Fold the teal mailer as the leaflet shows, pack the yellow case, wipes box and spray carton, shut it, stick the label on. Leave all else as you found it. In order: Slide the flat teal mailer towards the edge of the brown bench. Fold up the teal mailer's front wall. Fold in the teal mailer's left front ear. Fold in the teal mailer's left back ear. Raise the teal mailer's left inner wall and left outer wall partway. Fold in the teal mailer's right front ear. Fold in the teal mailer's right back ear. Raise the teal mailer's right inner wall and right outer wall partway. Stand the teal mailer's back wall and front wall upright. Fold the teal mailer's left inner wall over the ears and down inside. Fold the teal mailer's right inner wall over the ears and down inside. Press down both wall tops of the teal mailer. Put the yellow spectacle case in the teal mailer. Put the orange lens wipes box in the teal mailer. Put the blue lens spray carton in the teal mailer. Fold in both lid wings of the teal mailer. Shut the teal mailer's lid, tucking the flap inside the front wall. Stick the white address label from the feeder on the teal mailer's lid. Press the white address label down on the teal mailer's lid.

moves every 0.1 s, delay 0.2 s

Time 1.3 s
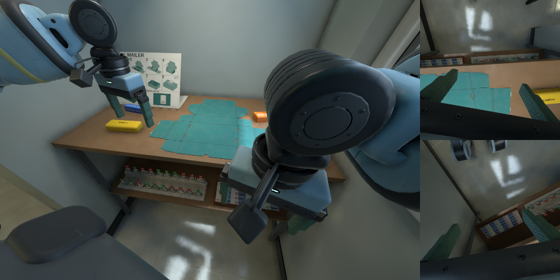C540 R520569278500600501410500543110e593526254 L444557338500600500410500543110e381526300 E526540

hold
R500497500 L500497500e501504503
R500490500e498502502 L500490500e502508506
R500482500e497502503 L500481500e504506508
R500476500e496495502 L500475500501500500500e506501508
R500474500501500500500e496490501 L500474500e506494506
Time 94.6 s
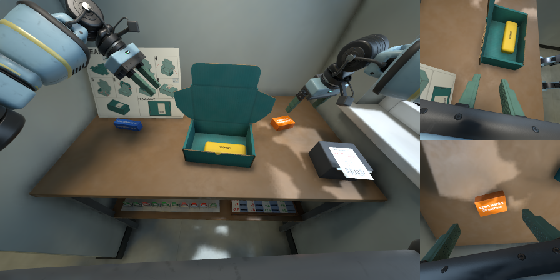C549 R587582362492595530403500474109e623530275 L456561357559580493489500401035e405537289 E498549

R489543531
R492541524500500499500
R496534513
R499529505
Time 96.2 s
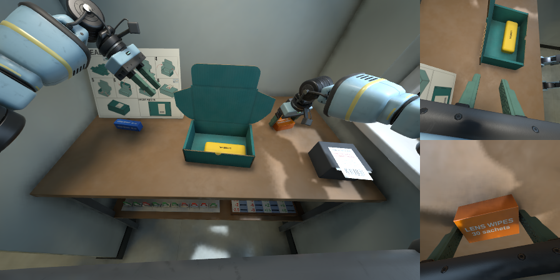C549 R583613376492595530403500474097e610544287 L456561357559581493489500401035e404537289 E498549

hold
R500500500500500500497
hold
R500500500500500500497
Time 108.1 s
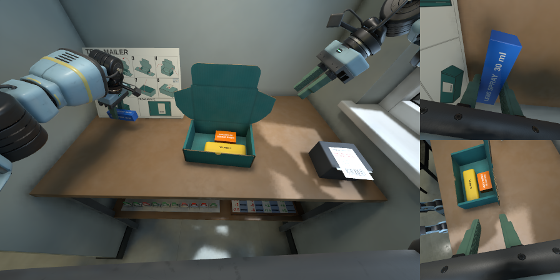C549 R564556345446584506512500599034e625526272 L401594371470595505482500402033e409540291 E498549

L534485481500521500500
L543492476499525500500
L552497472499528499500
L556499470499529499500
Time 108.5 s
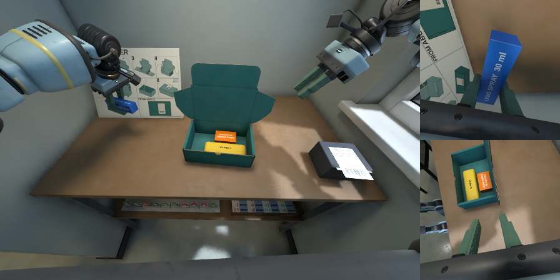C549 R564556345446584506512500599034e625526272 L412580365471595512462500408033e400532286 E498549

L558499470500530499500e494494495
L561501473500531499500e503495501
L562503477499531500500e511498506
L564505484499532500500e518501510
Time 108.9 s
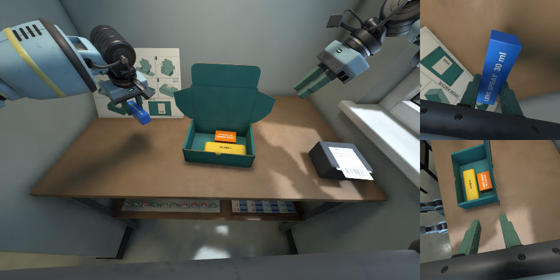C549 R564556345446584506512500599034e625526272 L435579352478595523427500432033e395530283 E498549

L565507490499532499500e524503513
L565509496499532499500e532505516
L566509499500532499500e535506515
L566511500500532499500e539507515
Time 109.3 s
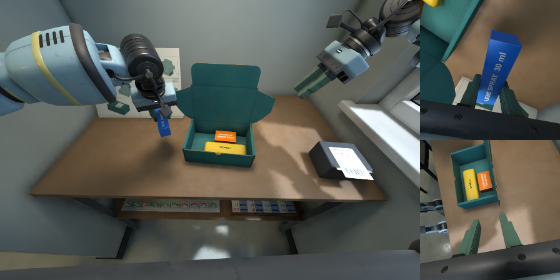C549 R564556345446584506512500599034e625526272 L462581345491595530404500472033e402530287 E498549

L558508501500528500500e537506512
L533505500500516500500
L510501500
hold
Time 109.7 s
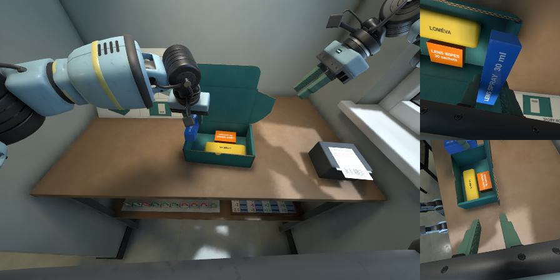C549 R564556345446584506512500599034e624526272 L489585344505595531402499518033e418532293 E498549

L499500500500500499500
hold
hold
L500516505
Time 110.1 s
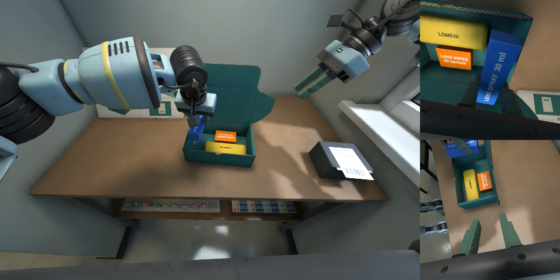C549 R564556345446584506512500599034e625526272 L492585344507595530403500522033e419532293 E498549

L500533509
L501538509
L501533507
L501529503
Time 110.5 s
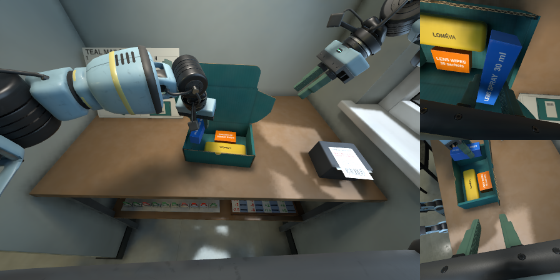C549 R564556345446584506512500599034e625526272 L492592346507595530403500522033e420536294 E498549

L500526501
L499525500
L500523500500500500506
L500514499
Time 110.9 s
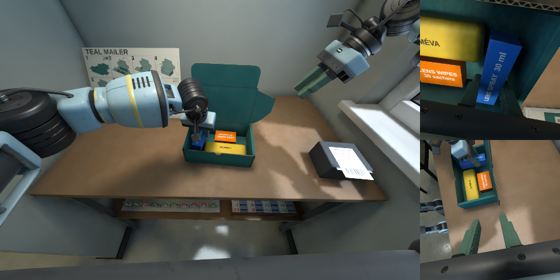C549 R564556345446584506512500599034e625526272 L493605348507595530402500522033e421543294 E498549

L500505500
hold
hold
hold
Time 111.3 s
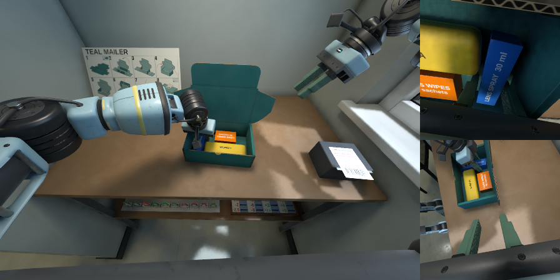C549 R564556345446584506512500599034e625526272 L493611348507595530402500522039e422547294 E498549

L500472500
L499444500
L494433498500499500500
L487442494498496498500
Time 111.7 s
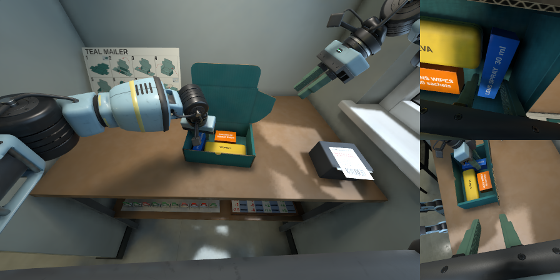C549 R564556345446584506512500599034e625526272 L493608348507595530402500522039e422545294 E498549

L479457492494486492500
L472472489491475487497
L466483487489470485500
L463487485488470484500e458501483
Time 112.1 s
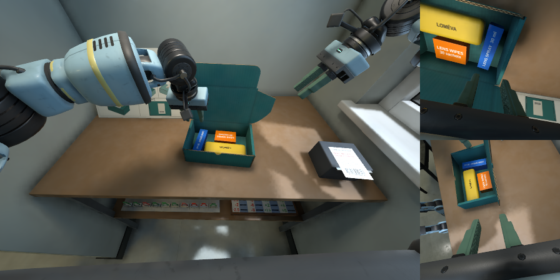C549 R564556345446584506512500599034e624526272 L487583346509596528401506513039e415533292 E498549

L461488484488470484500e456502479
L461487485489470484500e458504477
L465488491489470484500e463505477
L470488498488471484500
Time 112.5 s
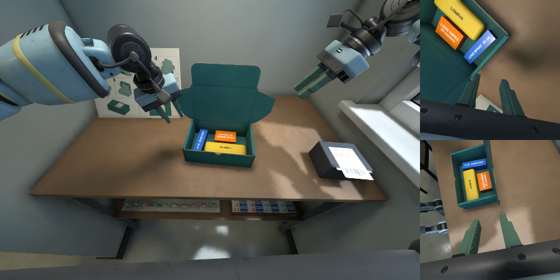C549 R564556345446584506512500599034e625526272 L470575339524595518413529461036e397534285 E498549

L477486507483473486500
L484485517479475487500
L492486526477476488500
L497485532477477488500
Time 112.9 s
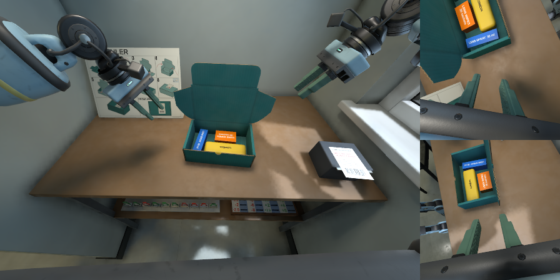C549 R564556345446584506512500599034e625526272 L458569340539591510445532423036e385535277 E498549

L500485532478479489500
L500487530480480491500
L499489524485485493500
L499494513493492496500
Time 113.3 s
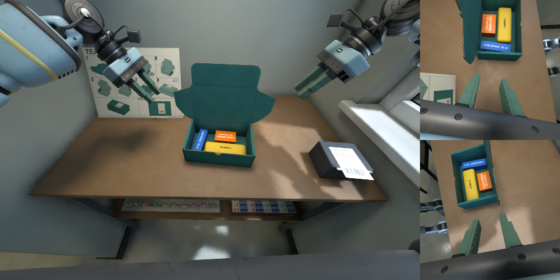C549 R564556345446584506512500599034e625526272 L456563352554584495478509403036e396535284 E498549

hold
hold
hold
hold
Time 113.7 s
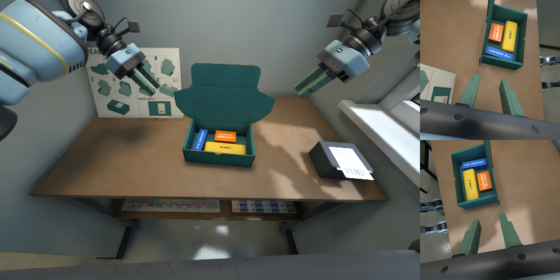C549 R564556345446584506512500599034e625526272 L456561357559581493488499401036e404534289 E498549

R486512514500499500500e487498514 L518512511500499501500
R473523525499498500500 L533524519
R472529521499498500500 L534529516
R480528509 L524527506
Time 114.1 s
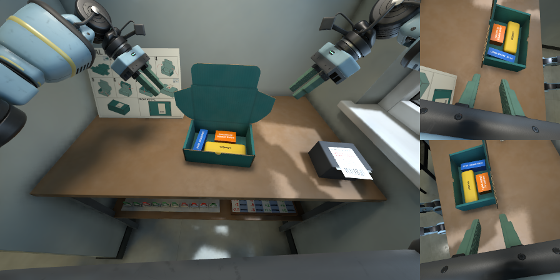C549 R560559349446584506511500599034e623526274 L461564360558581493489500401036e407535290 E498549

R482524501 L519524498500499500500
R484523500501500500466 L517522496500500500465
R490516501 L511515499500500500500
hold
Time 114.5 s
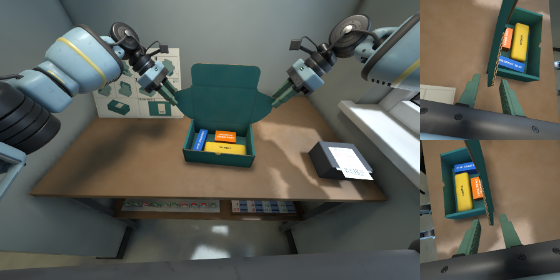C549 R551571353446584504510501600034e616530281 L471575362558581493490499401036e416540293 E498549

L500500500
hold
hold
hold
